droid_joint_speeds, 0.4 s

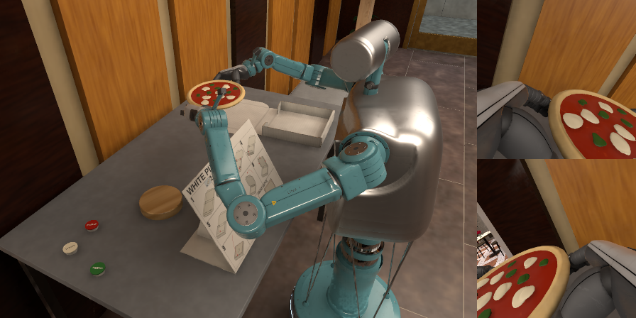R joints 72 48 -45 105 79 -49 74, 580 -106 318, 1 90 -44, 100 -3 -5, 96, tips 15 -12 123, 20 96 127, 4 106 126. L joints 74 37 -48 105 68 -51 83, 581 35 318, -1 -90 -43, -100 -1 4, 96, tips 17 7 122, 21 -105 124, 4 -106 125. Torso joints 259. Base. Camera 130 987 885, 27 -76 -59, -95 -33 -2

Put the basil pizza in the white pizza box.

[0.00, 0.00, 0.00, 0.00, 0.00, 0.00, 0.00, 0.00, 0.000, 0.000, 0.000, 0.002, 0.010, -0.003, 0.000, 0.000, 0.000, 0.00, 0.00, 0.00, 0.00, 0.00, 0.00, 0.00, 0.00, -0.002, -0.001, -0.001, 0.000, 0.000, 0.000, 0.000, 0.000, 0.000, 0.000, -0.014, -0.040, -0.008]
